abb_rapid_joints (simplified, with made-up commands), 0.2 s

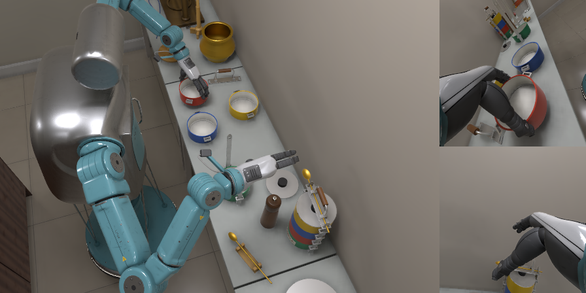R joints 34 64 4 130 60 -57 57, 515 -283 378, 52 53 -67, 84 -17 52, 96, tips 15 -12 123, 21 106 124, 4 106 125. L joints 60 91 -80 131 83 -28 -18, 359 281 66, 4 -6 -100, -60 79 -8, 96, tips 16 16 120, 21 -112 121, 4 -110 124. Torso joints 277. Base. Camera 289 -793 1247, 9 55 -83, 99 -15 1
T_ROB_R: MoveAbsJ [34.1,64.3,4.2,129.8,60.2,-57.0,56.8], v10, fine, tool0;
T_ROB_R: g_MoveTo 96.0;
T_ROB_R: Set_thumb [15.0,-12.0,123.1];
T_ROB_R: Set_index [21.2,105.6,124.2];
T_ROB_R: Set_middle [4.0,106.3,125.3];
T_ROB_L: MoveAbsJ [59.5,90.7,-79.6,130.7,83.4,-28.0,-17.9], v10, fine, tool0;
T_ROB_L: g_MoveTo 96.0;
T_ROB_L: Set_thumb [15.8,16.4,120.2];
T_ROB_L: Set_index [21.0,-112.1,121.1];
T_ROB_L: Set_middle [3.8,-110.1,123.9];
Set_torso [277.3];
Set_base [0.0,0.0,0.0];

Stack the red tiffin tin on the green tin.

T_ROB_R: MoveAbsJ [34.0,64.3,4.3,129.8,60.2,-56.9,56.8], v10, fine, tool0;
T_ROB_L: MoveAbsJ [62.7,88.4,-75.5,134.7,79.3,-34.5,-7.7], v300, fine, tool0;
T_ROB_L: Set_thumb [15.0,-0.3,123.6];
T_ROB_L: Set_index [20.2,-95.9,126.2];
T_ROB_L: Set_middle [4.3,-99.6,125.6];
